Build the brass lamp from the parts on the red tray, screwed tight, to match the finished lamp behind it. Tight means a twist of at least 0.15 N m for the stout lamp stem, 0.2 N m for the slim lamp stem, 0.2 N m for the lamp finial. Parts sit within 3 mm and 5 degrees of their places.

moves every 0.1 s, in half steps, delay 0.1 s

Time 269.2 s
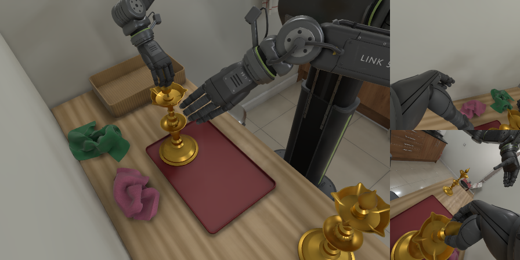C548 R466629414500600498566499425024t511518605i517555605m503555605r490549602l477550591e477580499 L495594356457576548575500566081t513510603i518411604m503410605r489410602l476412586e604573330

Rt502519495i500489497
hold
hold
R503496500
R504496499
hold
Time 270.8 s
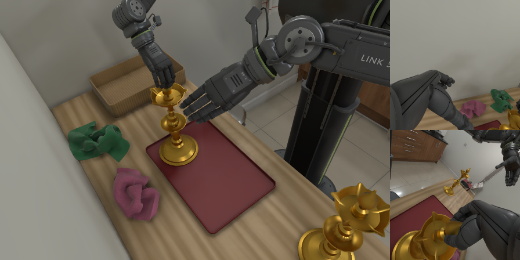C548 R466631414501600499566499425024t513518604i518555606m503555605r490549602l477550591e477581499 L495594356457576548575500566081t513510603i518411604m503410605r489410602l476412586e604573330

R503512503
hold
hold
hold
hold
hold
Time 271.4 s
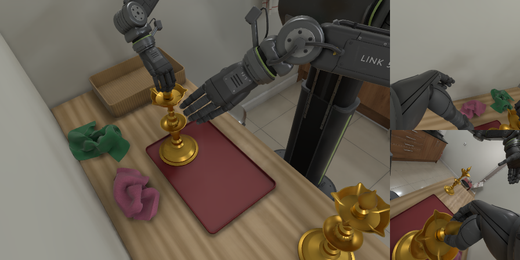C548 R466633414501600499566499425024t513518604i518556606m503555605r490549602l477550591e477582499 L495594356457576548575500566081t513510603i518411604m503410605r489410602l476412586e604573330

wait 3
R504496502501540501500t501516497e505484523
R504498502501580501500t501515497i499489497m501494498
R504498502500610500500t501514497i499490497e517458558
R503498500497620500500
R503496500497622500500t502513497i499491497m500494498
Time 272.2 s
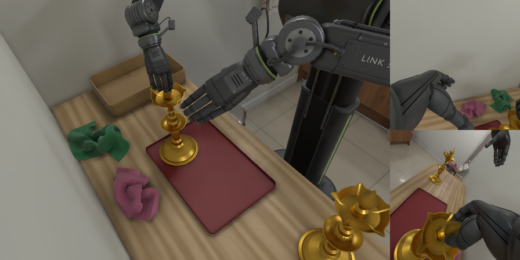C548 R466633414499600501510501400024t512518604i518555605m504555605r490549602l477550591e479576507 L495594356457576548575500566081t513510603i518411604m503410605r489410602l476412586e604573330

R503496500496620498500e512454510
R504496499497620500500
R503496497496622501500t503512498
R501496499497626503500i500491498
R501496499496626504500
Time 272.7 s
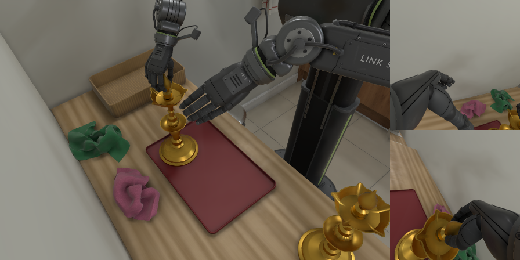C548 R466634414501600501436501423025t512518605i517556605m503555605r490549602l477550591e480568505 L495594356457576548575500566081t513510603i518411604m503410605r489410602l476412586e604573330

R501496499497626503500e496472405
R501498499498626504500e509448381
R501498499500626503500e528420361
R501498499503622503500e548410353
R501496499501590504500e544432387
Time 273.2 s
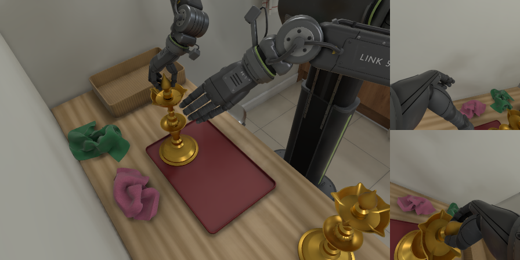C548 R465634414501600499400501502024t512518605i518555606m504555605r490549602l477550591e483557483 L495594356457576548575500566081t513510603i518411604m503410605r489410602l476412586e604573330

R501496499501552504500
hold
Rt505512498
hold
hold
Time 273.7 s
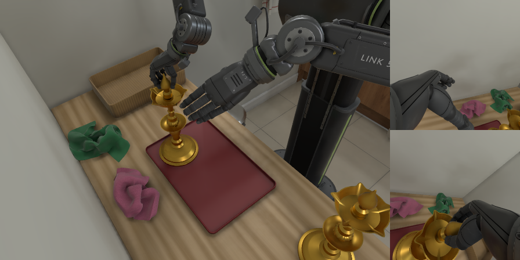C548 R465633414499600500403499524025t512518605i518555606m503555606r490549602l477550591e487553475 L495594356457576548575500566081t513510603i518411604m503410605r489410602l476412586e604573330

Rt503507499i500496499m500497499
R503498497500492500500t500501500i500499500m500499500
R504498499500454500500t500499500i500501500m500501500r500501500l500501500e495496532
R506498497499412499500t500498500i500501500m500502500r500502500l500502500e484512576
R508498500500382497500t500498500i500502500m500502500r500503500l500503500e465550621
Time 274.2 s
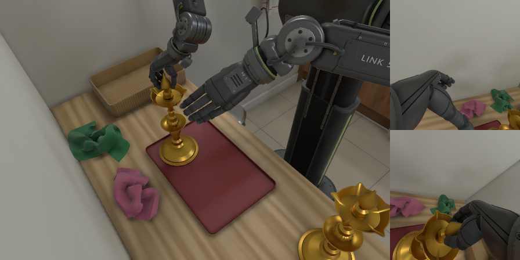C548 R465633413500600500400500494029t511516605i518556606m503558606r490550602l477552591e486552479 L495594356457576548575500566081t513510603i518411604m503410605r489410602l476412586e604573330

R508496503499368499500t500497500i500503500m500502500r500503500l500503500e459592643
R504496507499364501500t500495500i500508500m500507499r500508500l499511500e469598639
R503496509499364501500t501498500m501507499r500514500l499513500e487576617
R501496507499366501500t501500500m500505499r500514500l500511500e496564586
R503496503497370500500m500501500r500507500
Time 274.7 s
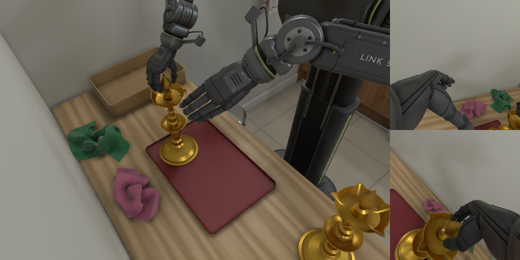C548 R466633414501600502441502420040t512512605i518564606m504566605r490564602l476565592e480568505 L495594356457576548575500566081t513510603i518411604m503410605r489410602l476412586e604573330

R500494503494374500500t501501500
R499494501494378500500m500499500r500499500e493540507
R497494503494376500500t500501500
R500494503496372498500
R501496501497366497500
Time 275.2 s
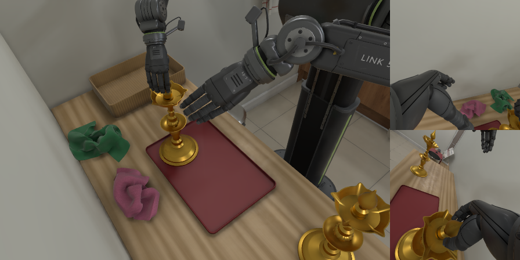C548 R465633415499600502526502404038t512514605i518565606m503565605r490565602l477567592e479577506 L495594356457576548575500566081t513510603i518411604m503410605r489410602l476412586e604573330

R503496500497362497500e480534400
R504496499497384497500
R507496499497428497500
R507498499500466497500
R506498503
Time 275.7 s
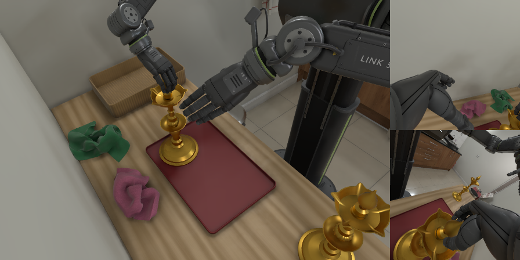C548 R466632414500600500583500444038t512514605i518565606m503565605r490565602l477567592e476582493 L495594356457576548575500566081t513510603i518411604m503410605r489410602l476412586e604573330

hold
R503498503500500500500
Rt500503500i500495500m500497500r500497500l500496500
Rt500506500i500493500m500495500r500495500l500494500
R503500500500502500500i500493500m500495500r500495500l500494500
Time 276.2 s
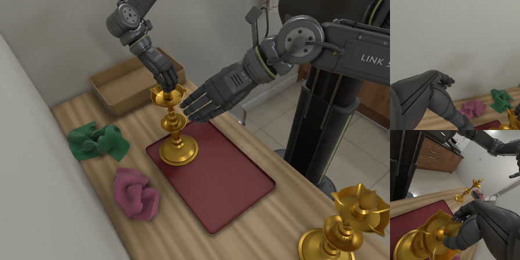C548 R466632415500600500583500444032t512516605i518561606m503562605r490563602l477563592e476582492 L495594356457576548575500566081t513510603i518411604m503410605r489410602l476412586e604573330

Rt500505500i500493500m500495500r500495500l500495500
R503500503500502500500t500500499i500498499m500495500r500495500l500495500
R503498503500504500500m500495500r500495500l500495500
R501500501500512500500t501507499i500494499m500500499r500493500l500495500
R501498501500548500500t501512498i500492499m500500499l500496500
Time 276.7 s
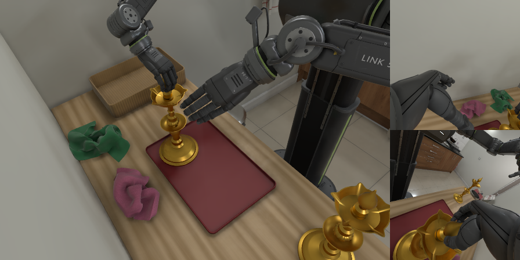C548 R466633414500600500581500442029t512517604i518558606m503558606r490555602l477555592e476582493 L495594356457576548575500566081t513510603i518411604m503410605r489410602l476412586e604573330

R501498501500588500500t501513498e509484568
R503498503500618500500t501511498i499492498m500498499
R504498502499630501500
R504498499497630500500t503511498i499490498m500497499e521446557
R503498497496628501500t503513497i499489497m500496499
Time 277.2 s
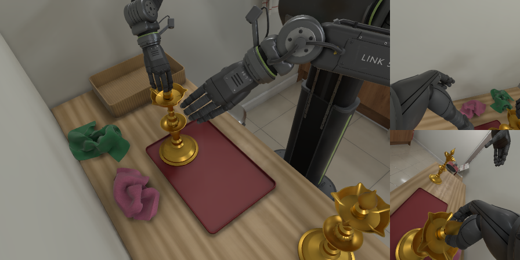C548 R466633415499600502518502402027t511519604i518558606m503559605r490551602l477553592e479576507 L495594356457576548575500566081t513510603i518411604m503410605r489410602l476412586e604573330

R504498499496624498500e514450512
R504498499497622500500
R503498497496626501500
R500496497497632503500
R500496497498634504500e493474416
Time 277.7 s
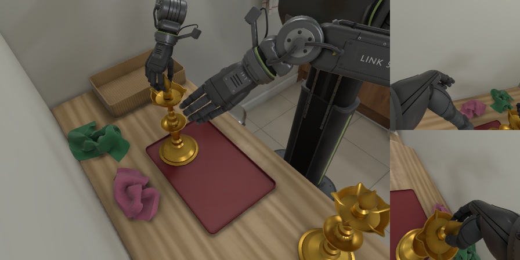C548 R466633414502600501433502425026t511519604i518558606m503559605r490551602l477553592e480568505 L495594356457576548575500566081t513510603i518411604m503410605r489410602l476412586e604573330

R500496497498636504500e499462391
R500498497500636503500e515436367
R501498499503636503500e537416350
R500496500503610503500t505513497e543424368
R500496500503568506500
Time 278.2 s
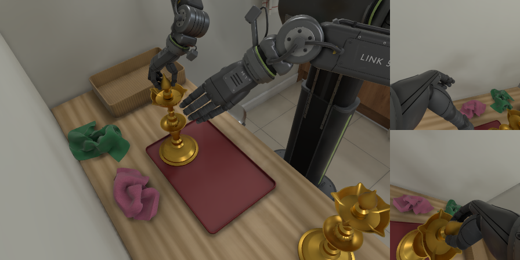C548 R465633414502600499401502510026t511519604i518558606m503559605r490551602l477553592e484556481 L495594356457576548575500566081t513510603i518411604m503410605r489410602l476412586e604573330

R501496501501532504500
R501496501
hold
hold
Rt503509498i499493498m501498499e504496493
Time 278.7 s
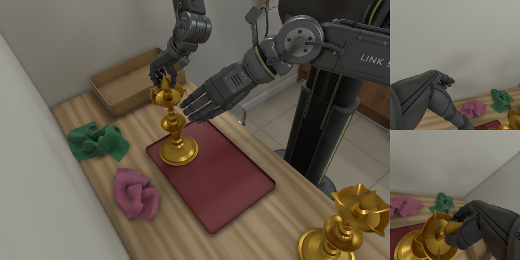C548 R465633414500600499403500524026t512519604i518558606m503558605r490551602l477553592e486553476 L495594356457576548575500566081t513510603i518411604m503410605r489410602l476412586e604573330

R501496499500492500500t501503500i500498500m500499500
R503496500500456500500t500499500i500501500m500501500r500501500l500501500e502488526
R503498500500414500500t500499500i500501500m500501500r500502500l500502500e487506570
R506498500500382500500t500498500i500502500m500502500r500503500l500503500e467548616
R506500503500368500500t500498500i500503500m500502500r500503500l500503500e458592642
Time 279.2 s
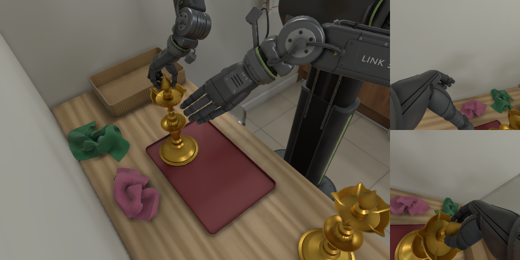C548 R466633413501600500401501486030t512517605i518560606m503561605r490553602l477555592e484554485 L495594356457576548575500566081t513510603i518411604m503410605r489410602l476412586e604573330

R504498507499362501500t500496500i500506500m500505500r500507500l500507500e468606641
R500498508499362501500m500505500r500509500l500511500e484588617
R500498508499368501500t501498500i500502500m500502500r500511500
R500498506497374503500t501500500r500506500e501534551
R500496503496376501500m501499500
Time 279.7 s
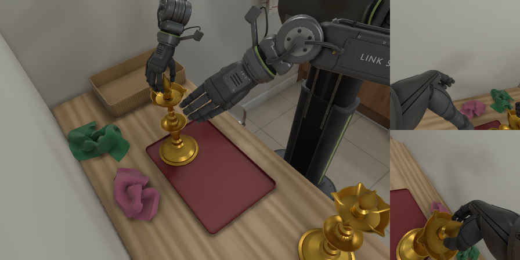C548 R466633414501600502456502410039t512514605i518565606m503565605r490565602l477566592e481569507 L495594356457576548575500566081t513510603i518411604m503410605r489410602l476412586e604573330

R499496501494378500500
R499496501496374498500
R499498501496368498500e479556451
R501498501496364498500
R503496500496362496500e482536405
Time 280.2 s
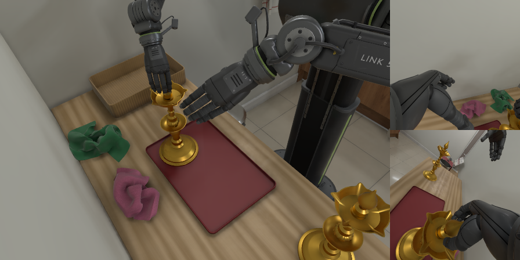C548 R465633415498600502544502410038t512514605i518565606m504565605r490565602l477566592e478579503 L495594356457576548575500567081t513510603i518411604m503410605r489410602l476412586e604573330

R506496500496384496500
R507496499497426497500
hold
hold
hold
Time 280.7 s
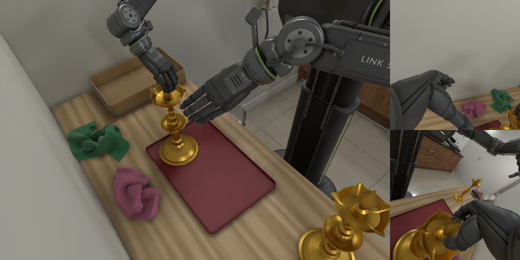C548 R466633414500600499583500444038t512514605i518565606m504565605r490565602l477566592e476582492 L495594356457576548575500566081t513510603i518411604m503410605r489410602l476412586e604573330

hold
Rt500503500i500495500m500497500r500497500l500497500
Rt500505500i500493500m500495500r500495500l500494500
Rt500505500i500493500m500495500r500495500
R501498501500502500500t500505500i500493500m500495500r500495500l500495500
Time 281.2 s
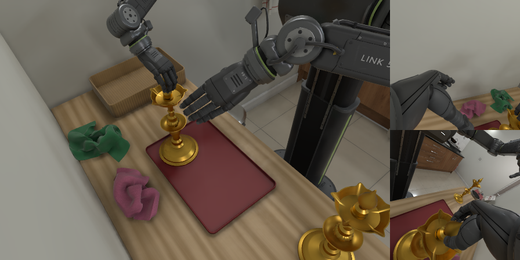C548 R466633415500600500583500444030t513517605i518559606m504561605r490561602l477561592e476582492 L495594356457576548575500566081t513510603i518411604m503410605r489410602l476412586e604573330

R503498503500504500500t500499500i500498499m500495500r500495500l500495500
R501498501500512500500m500495500r500494500l500495500
R501500501500548500500t500505499i499494498m500499499r500493500l500494500
R501500501500588500500t501511498i499491499e508482564
R503498503500618500500t502515497i499490498m500498499
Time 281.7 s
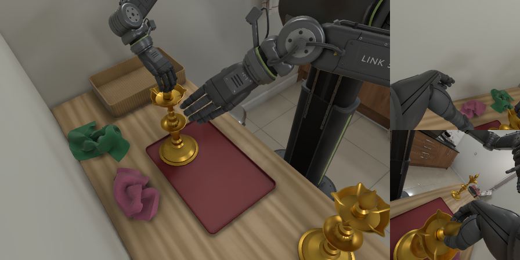C548 R466633414499600501568501427028t512518604i518558606m504558605r490552602l477554592e477581497 L495594356457576548575500566081t513510603i518411604m503410605r489410602l476412586e604573330

R503498503497630500500
R503498500497630500500i499489497m500497499e521444554
R504496499496626498500t502511498m500496499
R504496499496620498500e514450512
R504498499497618500500e503482497
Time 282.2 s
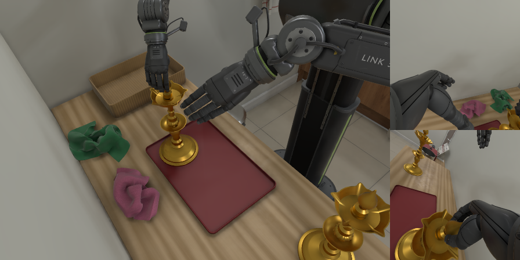C548 R466633414500600502483502401026t512519604i518558606m503558605r490551602l477553592e481570508 L495594356457576548575500566081t513510603i518411604m503410605r489410602l476412586e604573330

R503498497496620501500
R501496499497628503500
R501496499497634503500e492478422
R501496499498636504500e497462395
R503498497500636503500e514432369
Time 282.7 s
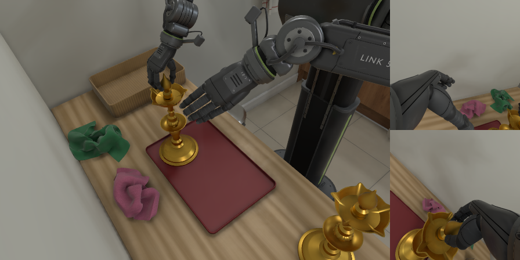C548 R466633414502600500412502453026t512519604i518558606m503558605r490551602l477553592e480567498 L495594356457576548575500566081t513510603i518411604m503410605r489410602l476412586e604573330

R501498499501636504500e534410350
R500496500501618504500e545414361
R501496501501576504500
R503496500503538503500
Rt504512498i500490498
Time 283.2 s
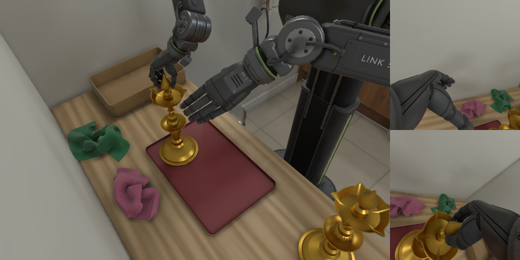C548 R465633414500600500403500523026t511519604i518558606m503559605r490551602l477553592e486554477 L495594356457576548575500566081t513510603i518411604m503410605r489410602l476412586e604573330

hold
hold
Rt504510498i499492498m500497499e504494493
R503496500500492500500t501504499i500497499m500499499e507488499
R503496500500454500500t500499500i500501500m500501500e502488528
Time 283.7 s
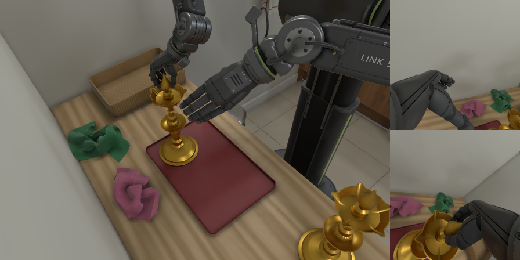C548 R465633414500600500403500523027t511518605i518558606m503559605r490551602l477553592e486553476 L495594356457576548575500566081t513510603i518411604m503410605r489410602l476412586e604573330

R503498500500412500500t500499500i500501500m500501500r500502500l500502500e487508573
R504498502500382500500t500498500i500502500m500502500r500503500l500503500e465552618
R505500506500368500500t500498500i500502500m500502500r500503500l500503500e459588640
R504498507497364500500t500495500i500506500m500505500r500505500l500506500e469600639
R500498508497364500500t501496500m500505500r500512500l500511500e485584618
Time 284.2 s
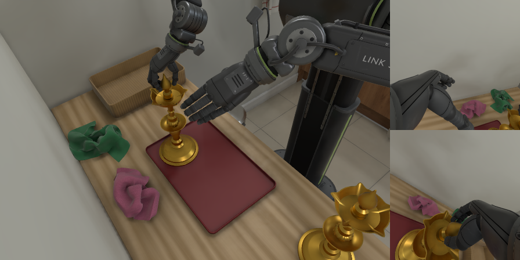C548 R466633413501600501415502448034t511515605i518562606m503563606r490555602l477557592e481562497 L495594356457576548575500566081t513510603i518411604m503410605r489410602l476412586e604573330

R501498507497366500500t501498500m500502500r500510500
R501498504496370501500t501500500
R500496503496374501500t501501500e496536525
R499496501494378500500
R499496501494378500500
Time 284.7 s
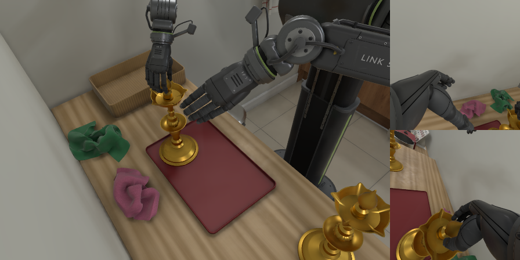C548 R466633415500600502491502400039t512514605i518565606m503565606r490565602l477566592e480572508 L495594356457576548575500566081t513510603i518411604m503410605r489410602l476412586e604573330

R500498500496372498500i500499499
R501498501497366497500e478548424
R503498500497362497500
R506496500496384496500
R507496499497426497500
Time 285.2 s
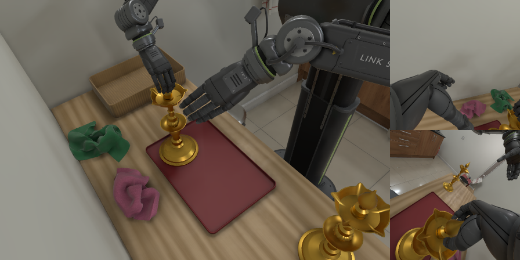C548 R465633415499600500574501433038t513514605i518564605m503565606r490565602l477566592e476582496 L495594356457576548575500567081t513510603i518411604m503410605r489410602l476412586e604573330

hold
hold
hold
hold
R501500501
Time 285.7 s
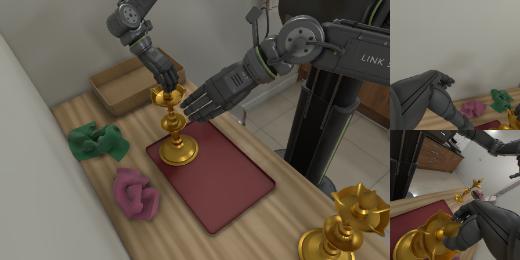C548 R466632415500600500583500445038t513514605i518564605m503565606r490565602l477566592e476583492 L495594356457576548575500566081t513510603i518411604m503410605r489410602l476412586e604573330

hold
hold
R503500500
R501500501
hold
R501500501
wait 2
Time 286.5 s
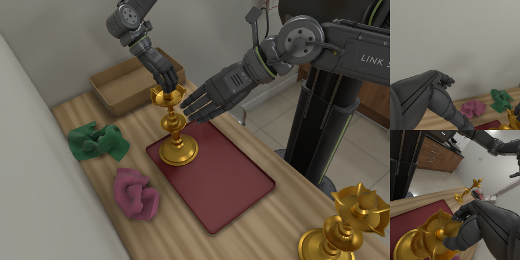C548 R465633414500600500583500445038t513514605i518564605m503565606r490565602l477566592e476583492 L495594356457576548575500566081t513510603i518411604m503410605r489410602l476412586e604573330

Rt500505500i500496500m500494499r500495500l500495500
R503498500500502500500
Rt500505500i500496500m500494500r500494500l500495500
Rt500505500i500496500m500495500r500494500l500495500
R503498503500504500500t500499500i500501500m500495500r500494500l500495500
R503498503500512500500t500502500i499500500m500499500l500496500e500490503
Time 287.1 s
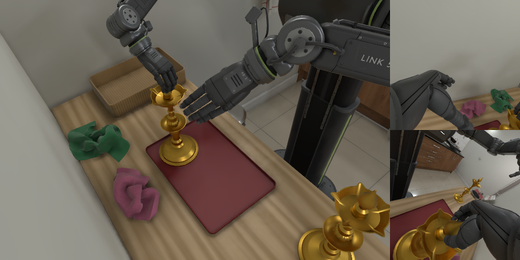C548 R465633414500600500583500444028t513518605i518560605m503558605r490557602l477559592e476583492 L495594356457576548575500566081t513510603i518411604m503410605r489410602l476412586e604573330

R503500503500548500500t500507498i499497499
R501500501500588500500t501513497i500495499m500498499
R504498502500618500500t501510498e515472582
R506496500497630500500t503510498i500495499
R507496499497630500500t503510498i499494499m501497499
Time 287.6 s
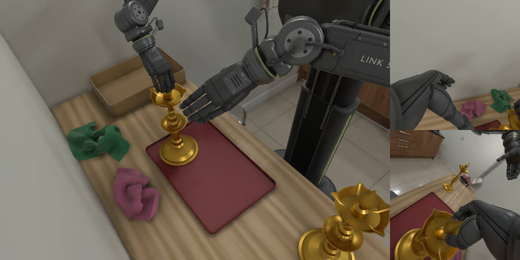C548 R465633414499600502545502411026t511520604i518560605m503558605r490554602l477556592e478578504 L495594356457576548575500566081t513510603i518411604m503410605r489410602l476412586e604573330

R506496497494624500500e520434527
R507496496496620498500t503511498i499493499m500496499r500499500l500499500e514450509
R507496496497618500500e503480494
R504496496497620500500t504512498
R503496494497628503500
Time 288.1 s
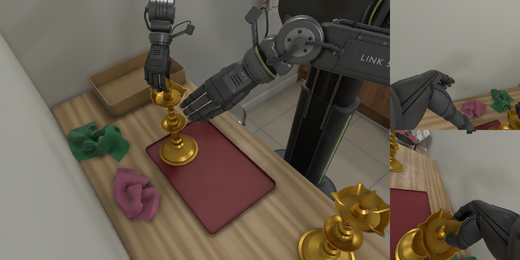C548 R466633415502600502451503413026t510520604i517559605m503558605r490553602l477556592e480570507 L495594356457576548575500566081t513510603i518411604m503410605r489410602l476412586e604573330

R503496494497632506500e491478421
R502496493498636504500e497460392
R502496493498636504500e514432369
R500498494501638504500e535412348
R500496494501618504500e545416361
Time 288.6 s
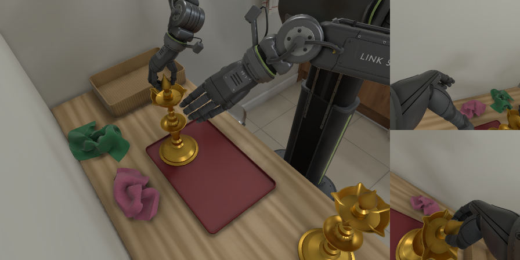C548 R466633414502600499402502480026t511520604i517559605m503557605r490553602l477555592e481561487 L495594357457577548575500566081t513510603i518411604m503410605r489410602l476412586e604573330

R499494496503578506500t506512498
hold
hold
R500496497
Rt507512497m501496498
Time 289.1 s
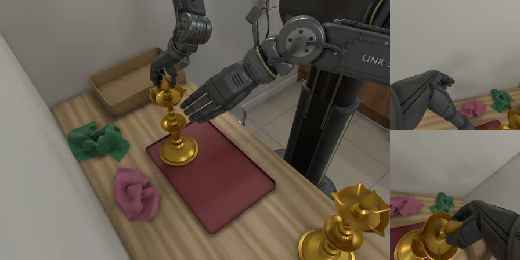C548 R465633414500600500403500524026t511520605i517559605m503558606r490553602l477555592e486554476 L495594356457576548575500566081t513510603i518411604m503410605r489410602l476412586e604573330

Rt506510498i500495499m501497499
Rt502504500i500498500m500499500e504492493
R499496496499494501500t499500500i500501500m500501500
R500496497499460501500t500499500i500501500m500501500r500502500l500502500e504486524
R501498499500416500500t501499500i500502500m500502500r500503500l500503500e490504568
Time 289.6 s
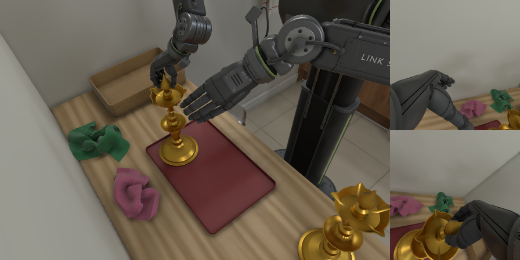C548 R465633414500600500402500522029t510518605i517560605m503559606r490553602l477555592e486552476 L495594356457576548575500566081t513510603i518411604m503410605r489410602l476412586e604573330

R506498500500384500500t501498500i500503500m500502500r500503500l500503500e470544614
R506498503500368500500t501495500i500505500m500505500r500506500l500506500e459586640
R504496507499364501500t501495500r500510500l500509500e466604642
R498498510499364501500t501498500i500501500e482588621
R498498510499366501500t501500499m501501499e496560589
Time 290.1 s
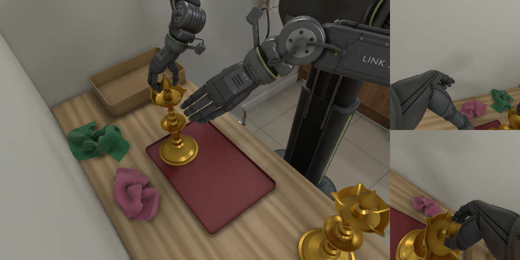C548 R466633413501600501419502442039t511513605i517565605m503564606r490562602l477565592e480566501 L495594356457576548575500566081t513510603i518411604m503410605r489410602l476412586e604573330

R500498506497370500500e501538557
R500496500494374500500
R499494499494378500500t501500500e491542505
R497494500494378500500
R499496501496372498500
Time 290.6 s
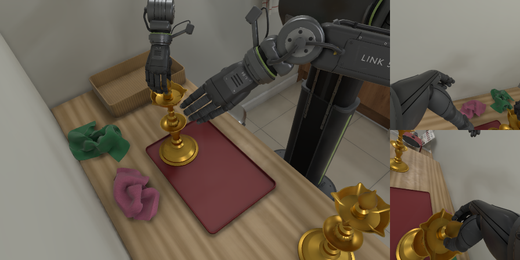C548 R466633414500600502497502400038t512514604i517564605m504565605r490565602l477567592e479574508 L495594356457576548575500566081t513510603i518411604m503410605r489410602l476412586e604573330

R501498501497366497500e481548433
R504498502496362496500
R504496499496380496500
R507496499497422497500
hold
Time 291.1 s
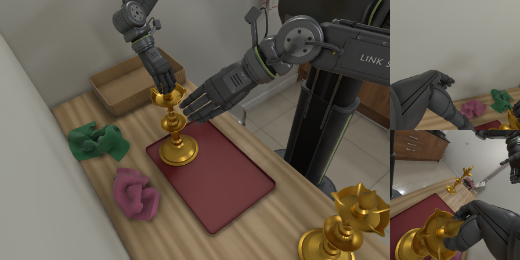C548 R465633414500600500580500440038t513514604i517564605m504565605r490565602l477567592e476582493 L495594356457576548575500567081t513510603i518411604m503410605r489410602l476412586e604573330

hold
hold
hold
Rt500502500i500498500m500498500r500497500l500498500
Rt500505500i500495500m500495500r500495500l500495500
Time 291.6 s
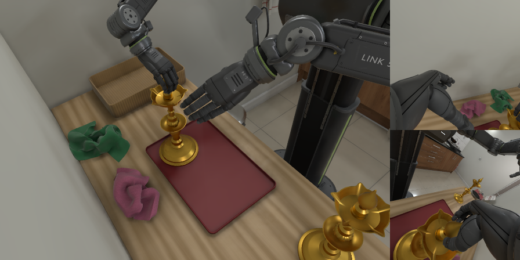C548 R466633415500600500583500444037t513514604i517564605m504564605r490565602l477567592e476583492 L495594356457576548575500566081t513510603i518411604m503410605r489410602l476412586e604573330

Rr500495500l500495500
R501498501500502500500t500504500i500495500m500495500r500494500l500495500
R501498501500504500500t500499500i500495500m500495500r500494500l500495500
R501498501500512500500i500499500r500494500l500495500
R501498501500548500500t500503500i500498500m499500500l500495500e503490535
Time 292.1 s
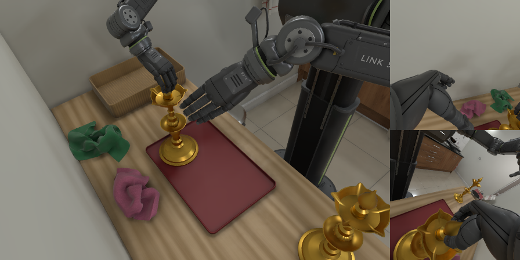C548 R466633414500600500582500443030t513516604i517559606m504558605r490557602l477559592e476583492 L495594356457576548575500566081t513510603i518411604m503410605r489410602l476412586e604573330

R501500501500588500500t501509499i500496499
R503498503499618501500t501513497i500494498m500500499e515466582
R504498502497630500500t501512497i500493498m501498499
R506496500497630500500t502510498
R506494497496624498500t503510498i499490498m500496499r500498500l500499500
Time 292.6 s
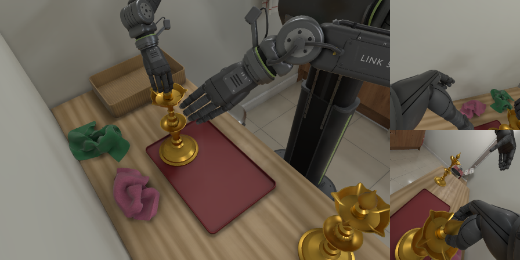C548 R465634415499600502527502404026t511520604i518560605m503558605r490554602l477555592e479576506 L495594356457576548575500566081t513510603i518411604m503410605r489410602l476412586e604573330

R507496496494620500500e514450512
R507496496496618501500t504510498e504478496
R506494497496620501500
R504494496497628503500
R503494494497634503500e491478421
